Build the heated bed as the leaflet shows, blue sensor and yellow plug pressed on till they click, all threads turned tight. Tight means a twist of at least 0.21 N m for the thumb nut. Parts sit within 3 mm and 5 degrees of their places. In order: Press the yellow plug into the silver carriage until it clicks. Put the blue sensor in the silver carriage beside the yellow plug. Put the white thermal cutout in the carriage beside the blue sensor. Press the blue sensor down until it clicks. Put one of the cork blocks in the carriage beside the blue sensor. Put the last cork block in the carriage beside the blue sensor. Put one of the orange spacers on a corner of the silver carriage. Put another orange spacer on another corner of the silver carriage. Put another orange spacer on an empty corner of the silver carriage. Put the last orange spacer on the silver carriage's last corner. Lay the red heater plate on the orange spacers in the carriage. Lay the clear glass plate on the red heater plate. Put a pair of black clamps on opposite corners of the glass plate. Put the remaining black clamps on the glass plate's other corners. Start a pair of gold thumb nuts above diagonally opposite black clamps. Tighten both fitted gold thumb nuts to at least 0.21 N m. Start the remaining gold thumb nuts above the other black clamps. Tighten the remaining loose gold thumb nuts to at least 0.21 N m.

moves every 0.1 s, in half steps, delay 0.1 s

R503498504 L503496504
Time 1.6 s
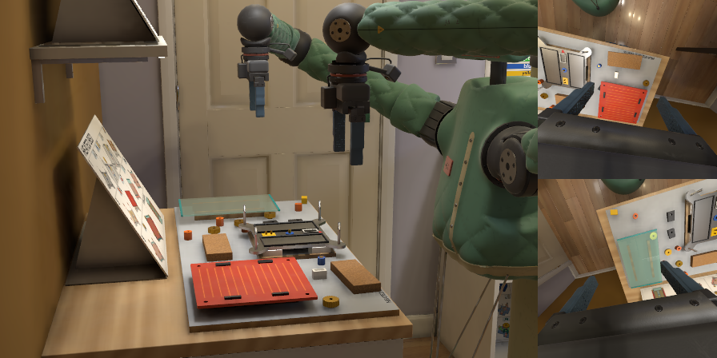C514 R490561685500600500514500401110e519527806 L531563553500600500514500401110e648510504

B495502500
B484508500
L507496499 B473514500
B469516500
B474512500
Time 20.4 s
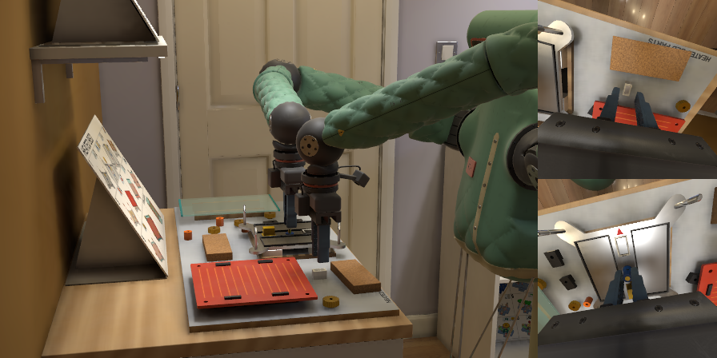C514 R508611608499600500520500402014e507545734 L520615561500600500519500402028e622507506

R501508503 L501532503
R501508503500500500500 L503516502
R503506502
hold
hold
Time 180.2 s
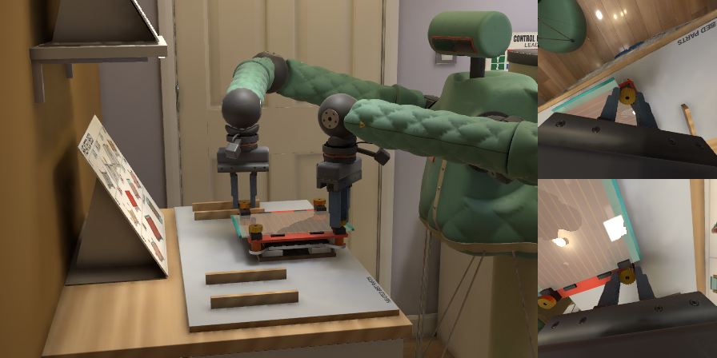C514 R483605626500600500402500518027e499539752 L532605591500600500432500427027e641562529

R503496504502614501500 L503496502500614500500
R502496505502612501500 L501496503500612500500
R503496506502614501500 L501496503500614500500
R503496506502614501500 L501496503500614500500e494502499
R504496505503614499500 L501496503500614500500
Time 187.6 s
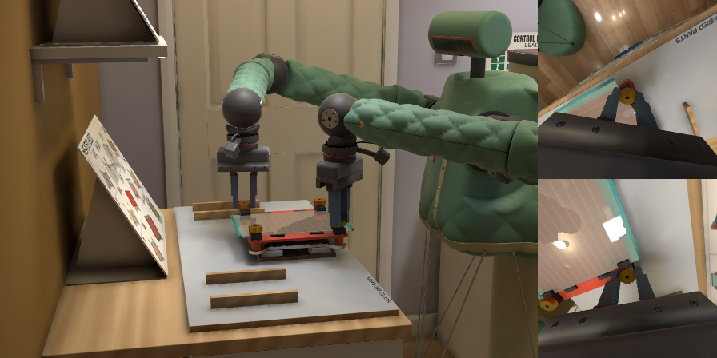C514 R483605626500600500402500522027e500539752 L532605591500600500428500431027e641562529

R503498504500614500500 L503498504500612500500
R503498504502616501500e516472479 L503498504500614500500
R503498504502614501500 L503498504500614500500
R503498504500614500500 L503498504500614500500
R503498504500614500500 L503498504500614500500
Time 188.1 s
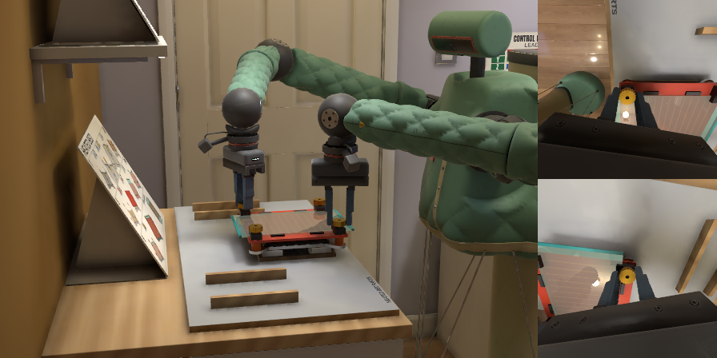C514 R483605626500600500470500595027e504529750 L532605591500600500404500527027e641562529

R503498504503612499500e522470473 L503498504500614500500e494504503
R503498504503614499500 L503498504500616500500
R503498504502612501500 L503498504500614500500
R503498504502614501500 L503498504500614500500
R503498504502614501500 L503498504500614500500e493502501
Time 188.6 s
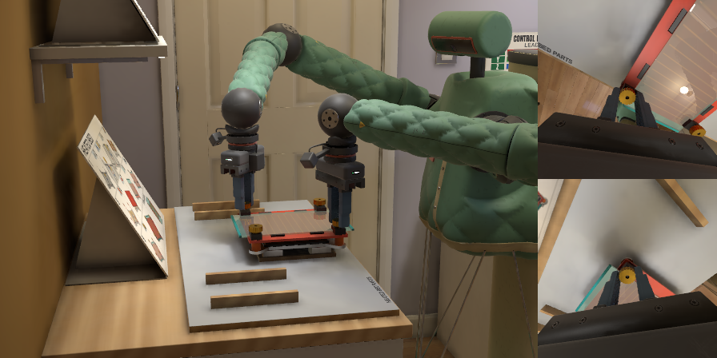C514 R483605626500600500567500574027e510518747 L532605591500600500476500597027e641563529

R503498504502600501500 L503498504500600500500
R503498504500562500500 L503498502500562500500
R503498504500524500500 L503498502500524500500
hold
hold
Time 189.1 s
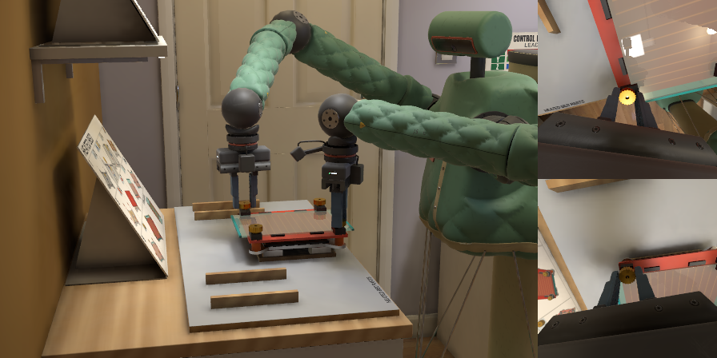C514 R483605626500600500597500524027e514513744 L532605591499600500533500594027e641564529

L502496501500500500500
hold
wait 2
R503498504500472500510 L503498502500472500510
R503498504500442500500 L503498502500440500500
R503498504500416500500 L503498504501416498500
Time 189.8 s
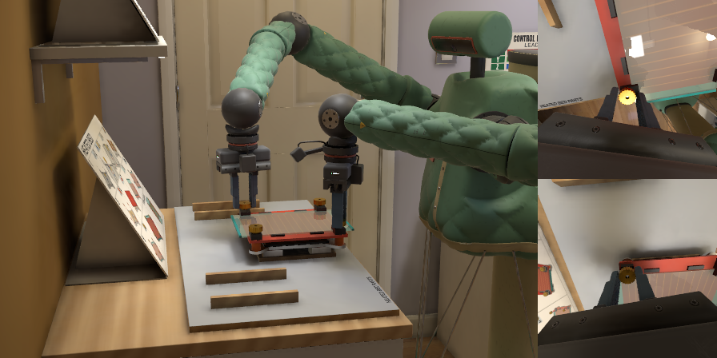C514 R483605626500600500590500543037e512515745 L532605591500600500514500599037e641563529

R501496503500398500500 L501496503500400500500
R501498503500390500500 L501496503498390499500e493494501
R502498501500392500500 L501496503500390500500
R503496502500392500500 L501496503500390500500
R503496502498390499500 L503496502500390500500
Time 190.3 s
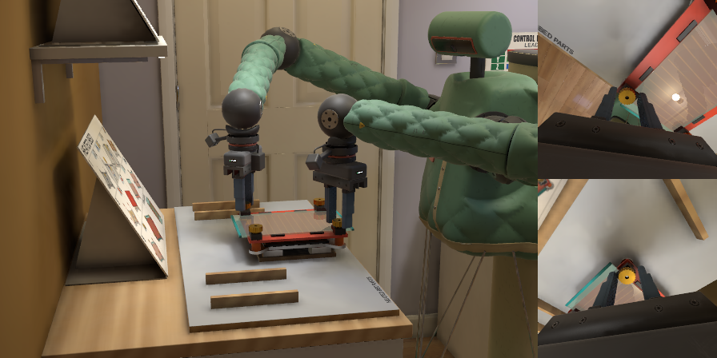C514 R483605626500600500516500599037e505526749 L532605591500600500427500568037e641562529

R503496504498388499500 L503496502500390500500e496500500
R501498503500390500500 L503496504500390500500
R501498503500392500500e487540490 L501498503500390500500
R501498503500392500500 L502496501500392500500
R502496501498390499500 L503496502500388500500
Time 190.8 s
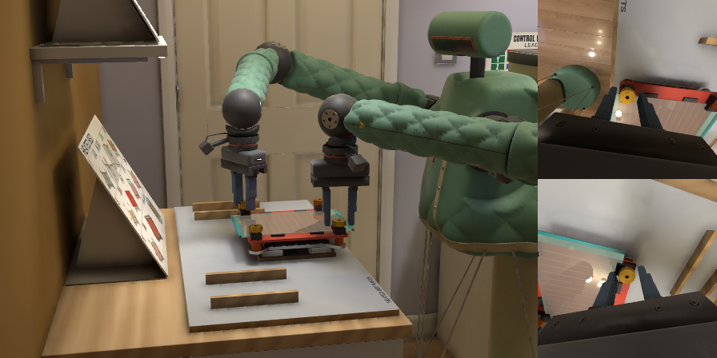C514 R483605626500600500425500566037e501535751 L532605591500600500404500473037e641562529

R502496501498392499500 L503496504500390500500e492494502
R503498504500392500500 L501496503500392500500
R503498504500392500500 L502496501500392500500
R503498502500392500500 L502496501500392500500e493498501
R502496501498390499500 L503498504500390500500
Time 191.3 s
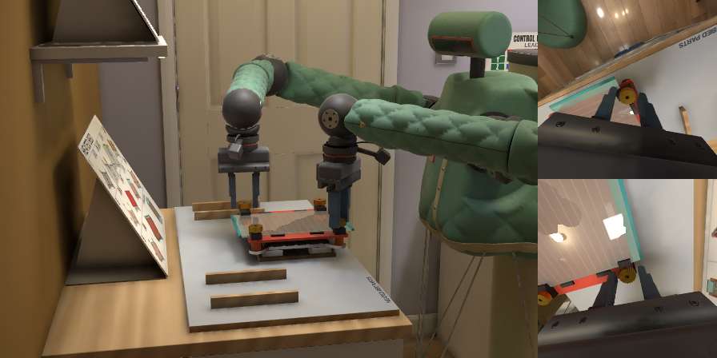C514 R483605626500600500404500471037e498544752 L532605591500600500472500404037e641562529

R502496501498392499500 L503498504500392500500
R501498503500390500500e496530486 L501496503500390500500
R503498504500388500500 L502496501500388500500
R503496502500392500500 L503496502500392500500
R502496501500394500500 L503496502500392500500e496498500
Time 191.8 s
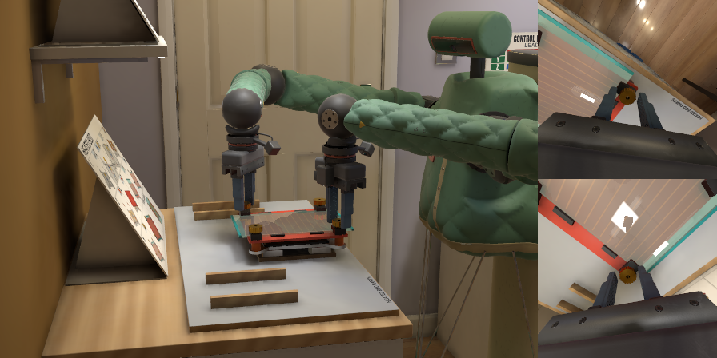C514 R483605626500600500473500404037e496550752 L532605591500600500565500424037e641560530

R501496503500390500500 L502496501500390500500
R502498501498390499500 L502498501500390500500
R503498504498392499500 L501496503500392500500
R503498504500392500500 L503496504500392500500e496498500
R503496502500390500500 L503496504499390502500
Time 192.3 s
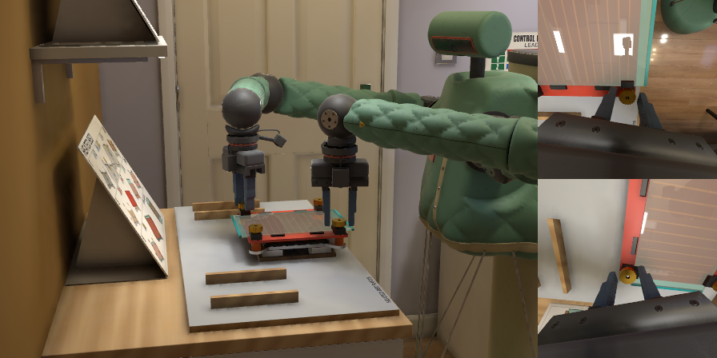C514 R483605626500600500567500426037e495556753 L532605591500600500599500516037e641560530

R502496501500392500500e501518482 L502498501499392502500
R501496503500422500500 L502496501500422500500
R501496503500466500500 L503496504500466500500
L503496504500492500500
hold
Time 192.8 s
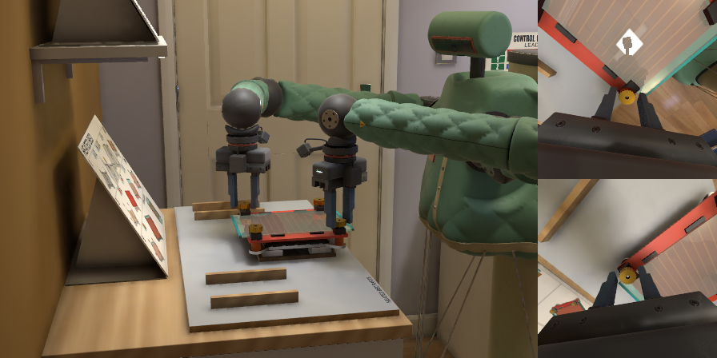C514 R483605626500600500596500472037e495558752 L532605591500600500576500565037e642559530

R503498502500500500463 L502496501500500500463
R503498502499506502500 L501496503500506500500
R503496502499514502500 L501496503500516500500
R501496503500546500500 L501498503500546500500
R503496504500584500500 L503498502500582500500
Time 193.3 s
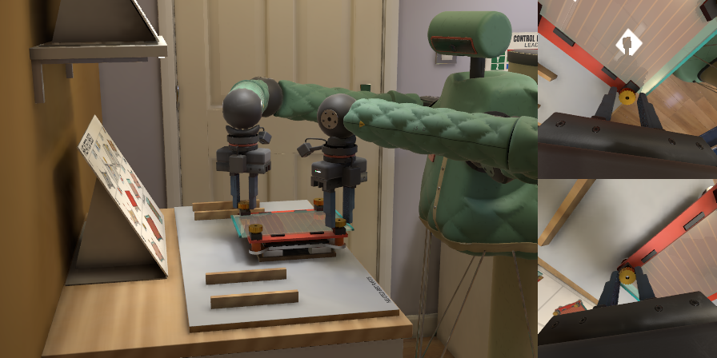C514 R483605626500600500590500457027e495557752 L532605591500600500585500553037e641559530

R501496503500606500500 L503496502500606500500e494506499
R501496503500612500500 L503496502500612500500
R501496503500612500500e506484485 L501496503500612500500
R501496503502614501500 L501496503500614500500
R501496503502614501500 L501496503500614500500
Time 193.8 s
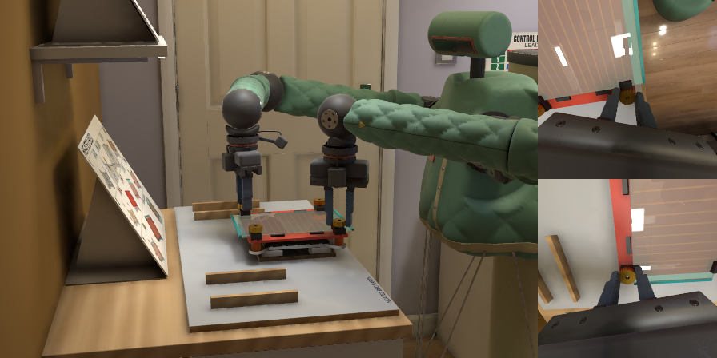C514 R483605626500600500511500401027e496552752 L532605591500600500589500455027e641560530

R501496503502612501500 L503496504500612500500
R501496503502610501500 L503496504500612500500e494506499
R503496504502612501500 L503496504500612500500
R502496505502614501500 L503496504500614500500
R502496505502612501500 L501496503500612500500
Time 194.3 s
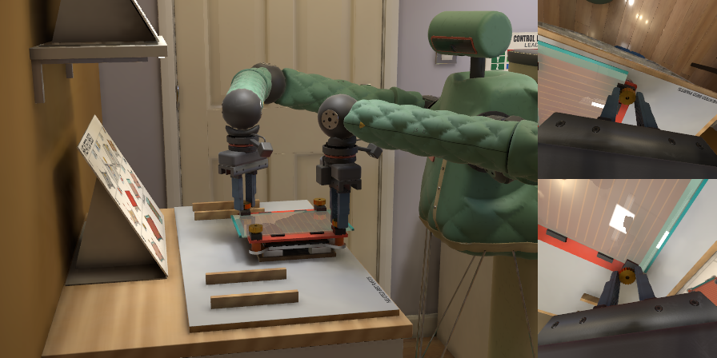C514 R483605626500600500420500440027e497547752 L532605591500600500507500400027e641561530

R502496505502612501500e512476484 L501496503500612500500
R503496504502614501500 L503496504500614500500
R503496504502612501500 L503496504500612500500
R503496504502614501500 L503496504501616498500e494502499
R503496504502612501500 L503496504500612500500
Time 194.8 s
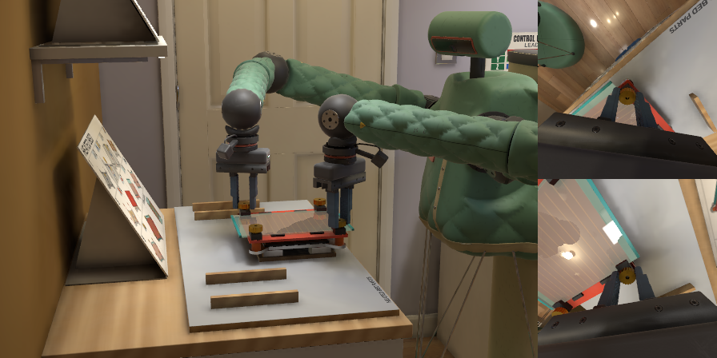C514 R483605626500600500404500528027e499541752 L532605591500600500424500435027e641561530

R503496504502614501500 L501496503500614500500
R503496504502614501500 L503496504500614500500
R503496504502614501500e517472478 L503496504500614500500e494504499
R504496505502612501500 L503496504500614500500
R504496505502614501500 L503496504500614500500
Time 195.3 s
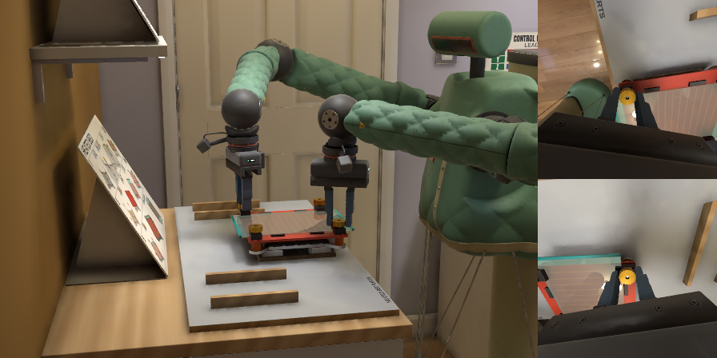C514 R483605626500600499486501599027e503530750 L532605591500600500410500543027e641563529

R503496504502612501500 L503496504500612500500
R503496504503614499500 L503496504500614500500
R503496504503612499500e525470468 L503496504500614500500e491502500
R503496504502612501500 L503496504500612500500
R503496504502614501500 L503496504500614500500
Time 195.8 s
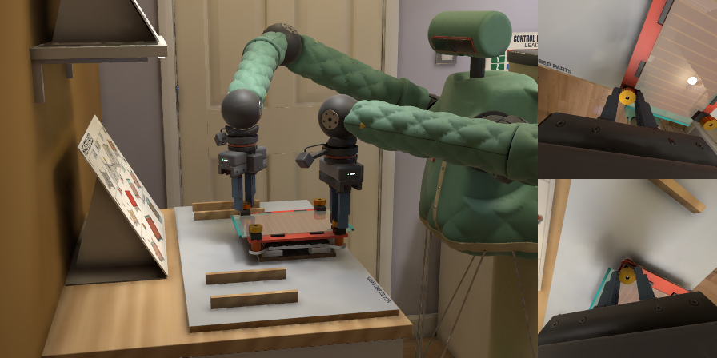C514 R483605626500600500578500562027e510519747 L532605591500600500491500600027e641563529

R503496504500592500500 L503496504500592500500
R503496502500548500500 L503496504500550500500
R503496504500516500500
hold
hold
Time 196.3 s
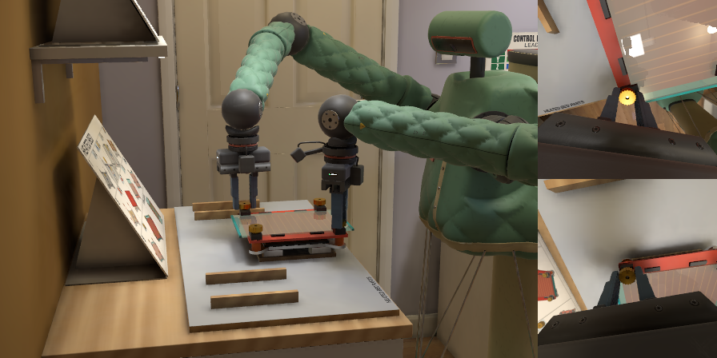C514 R483605626500600500597500524027e513514745 L532605591500600500533500594027e641563529

R503496502500472500510 L503496504500472500510
R503496502500442500500 L503496504500442500500e493502501
R503496502500416500500 L503496504500416500500
R501498503500400500500 L502498501500400500500
R501498503500392500500 L500496500500390500500
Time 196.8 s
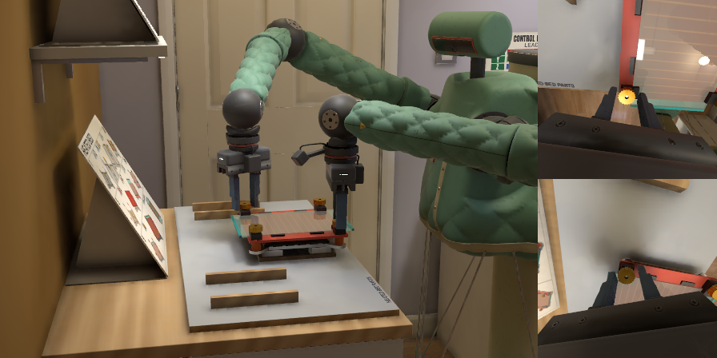C514 R483605626500600500569500572037e509521748 L532605591500600500478500597037e641563529

R501498503500394500500 L502496501500392500500
R501496503500394500500 L503496504500392500500e493498501
R501496503498392499500 L503496504500390500500
R502498501498394499500 L502496501500392500500
R503498502500392500500e486544492 L502496501500390500500
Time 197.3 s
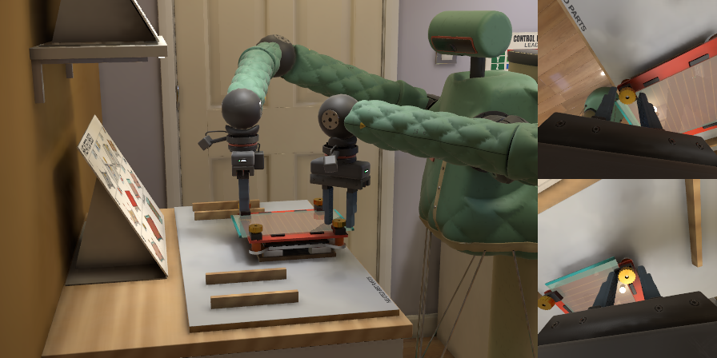C514 R483605626500600500478500598037e502532751 L532605591500600500406500534037e641563529

R503496502500392500500 L501496503500390500500
R503496504500394500500 L503496504500392500500
R501498503498394499500 L503496504500394500500e493498501
R501498503498392499500 L502496501500390500500
R502498501500394500500 L502498501501392498500
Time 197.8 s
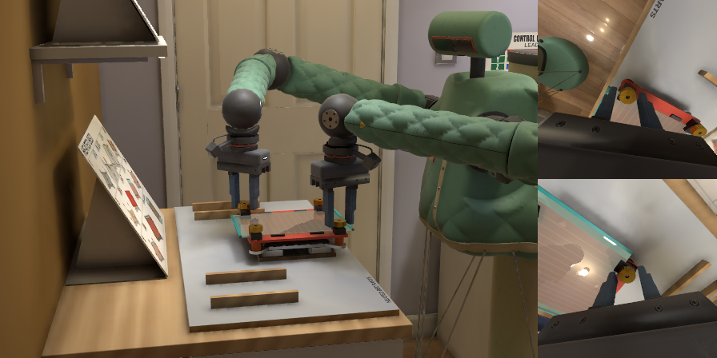C514 R483605626500600500406500535037e499540752 L532605591500600500421500439037e641562529

R503496502500394500500 L502496501500392500500
R503496502500394500500e494532485 L503496504500392500500
R503496504498394499500 L503496504500392500500
R501498503498394499500 L503496502500392500500e492496502
R501498503500392500500 L502496501500390500500
